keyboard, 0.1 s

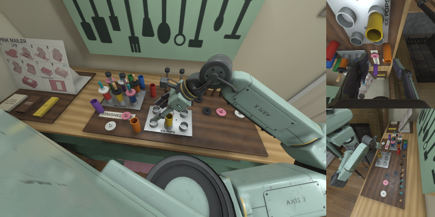R -15 349 263, -59 80 11, -19 0 -98, 58. Base. Head 26 52. Camera 514, 0 79 62, 100 0 0

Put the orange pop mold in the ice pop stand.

> a11 f2 k1 l4
